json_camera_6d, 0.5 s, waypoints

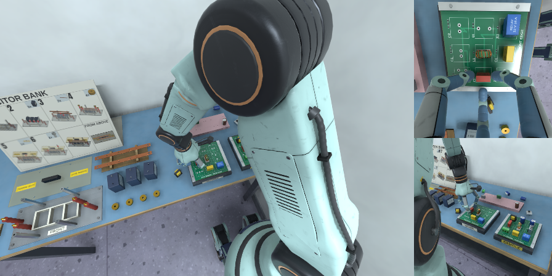R -52 94 696, 18 48 86, -19 87 -44, 35, tips 0 -26 147, 22 14 146, -21 12 146. Base. Camera 1489, 0 -54 -84
{"arm": {"position": [-0.052, 0.094, 0.696], "rotation": [0.965, 0.087, -0.249, -0.193, 0.875, -0.444], "gripper": 0.035, "thumb": [0.000, -0.026, 0.147], "index": [0.022, 0.014, 0.146], "middle": [-0.021, 0.012, 0.146]}, "base": [0.000, 0.000, 0.000]}

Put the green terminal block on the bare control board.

{"arm": {"position": [-0.052, 0.079, 0.673], "rotation": [0.965, 0.086, -0.248, -0.193, 0.875, -0.445], "gripper": 0.037, "thumb": [0.000, -0.027, 0.147], "index": [0.022, 0.014, 0.146], "middle": [-0.023, 0.013, 0.146]}, "base": [0.000, 0.000, 0.000]}
